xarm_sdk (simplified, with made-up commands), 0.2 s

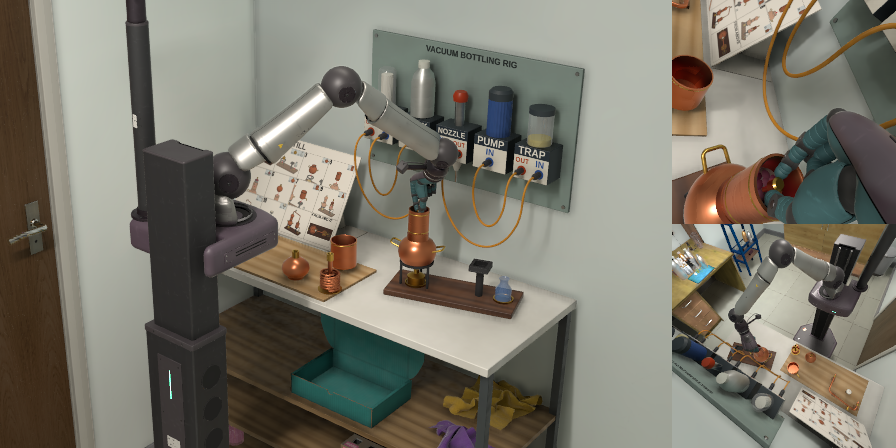R 582 -215 243, 3 2 -100, 57 82 3, 5, tips 15 33 124, 16 60 125, 7 45 63, -10 43 56, -22 42 51. Base. Camera -1631 -1690 1354, 72 57 -40, 63 -78 1
arm.set_servo_cartesian([582.0, -215.1, 243.4, 178.1, 0.9, 145.3])
arm.set_gripper_position(41)
arm.move_thumb(15.2, 33.0, 123.7)
arm.move_index(15.6, 60.2, 124.7)
arm.move_middle(6.8, 45.0, 62.8)
arm.move_ring(-10.2, 43.4, 55.9)
arm.move_little(-22.0, 42.0, 51.0)
base.move(0.0, 0.0, 0.0)

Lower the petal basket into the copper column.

arm.set_servo_cartesian([580.2, -212.6, 261.4, 178.2, 1.0, 145.5])
arm.set_gripper_position(106)
arm.move_thumb(15.7, 26.8, 124.7)
arm.move_index(15.3, 63.6, 125.5)
arm.move_middle(6.8, 45.0, 62.7)
arm.move_ring(-10.3, 43.7, 55.6)
arm.move_little(-21.6, 42.1, 51.2)
base.move(-0.1, 0.1, 0.0)
